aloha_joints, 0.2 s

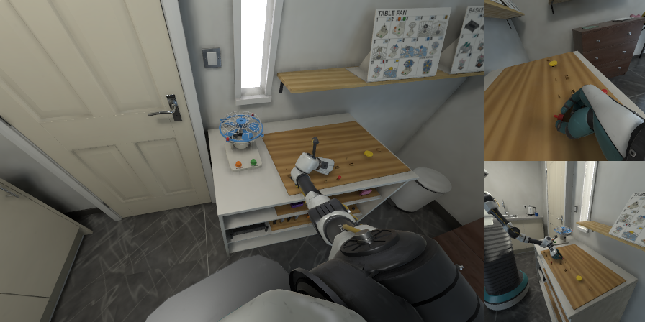R joints 21 30 42 -33 -57 156, 430 -688 24, 53 -48 -70, -67 -74 0, 7, tips 15 31 125, 16 63 126, 6 43 74, -10 40 66, -21 39 59. Torso joints 385. Base. Head -26 47. Camera 70 -39 705, 60 -30 -74, -44 -90 0
[0.366, 0.530, 0.728, -0.570, -1.000, 2.726, 0.07, 0.015, 0.031, 0.125, 0.016, 0.063, 0.126, 0.006, 0.043, 0.074, -0.010, 0.040, 0.066, -0.021, 0.039, 0.059, 0.385, 0.000, 0.000, 0.000, -0.455, 0.822]

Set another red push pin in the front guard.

[0.367, 0.526, 0.719, -0.576, -0.994, 2.740, 0.00, 0.015, 0.037, 0.125, 0.016, 0.057, 0.126, 0.006, 0.043, 0.074, -0.010, 0.040, 0.067, -0.021, 0.039, 0.060, 0.384, 0.000, 0.000, 0.000, -0.455, 0.821]
